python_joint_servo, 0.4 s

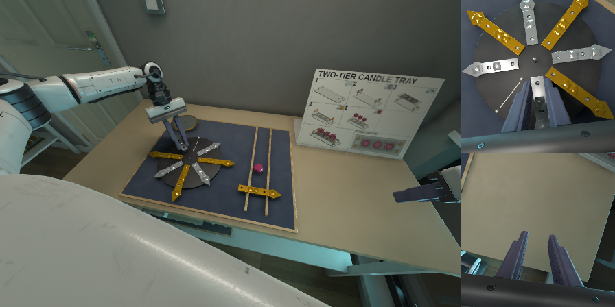R joints 87 68 -75 126 -101 93 34, 437 -291 177, 32 -4 -95, 36 -92 16, 35. L joints 81 63 -90 76 -70 89 -109, 448 371 58, -20 -34 -92, -86 50 0, 21. Torso joints 304. Base. Head 23 50. Camera 140 30 508, 59 25 -77, 39 -92 0
right.servo_j([1.512, 1.185, -1.305, 2.200, -1.759, 1.616, 0.589])
right.gripper.move(0.035)
left.servo_j([1.407, 1.098, -1.565, 1.330, -1.226, 1.545, -1.899])
left.gripper.move(0.021)
torso.move(0.304)
base.move(0.000, 0.000, 0.000)
head.move(0.404, 0.881)

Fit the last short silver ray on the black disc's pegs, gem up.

left.servo_j([1.381, 1.087, -1.584, 1.316, -1.227, 1.503, -1.917])
left.gripper.move(0.009)
